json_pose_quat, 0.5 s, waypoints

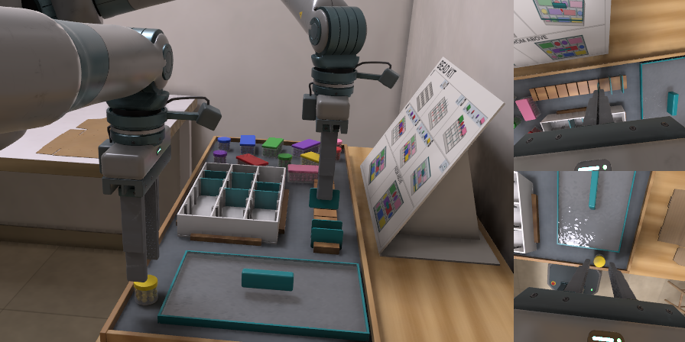R 431 -185 857, 0 0 -100, 5 -100 0, 45. L 654 71 872, 0 0 -100, 5 -100 0, 1. Camera 658 -803 1228, -13 93 -35, 99 15 4
{"right": {"position": [0.431, -0.185, 0.857], "rotation": [0.002, -1.000, -0.023, -0.001], "gripper": 0.045}, "left": {"position": [0.654, 0.071, 0.872], "rotation": [0.000, 1.000, 0.027, 0.002], "gripper": 0.001}}

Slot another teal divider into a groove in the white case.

{"left": {"position": [0.466, 0.081, 0.886], "rotation": [0.000, 1.000, 0.026, 0.001], "gripper": 0.000}}
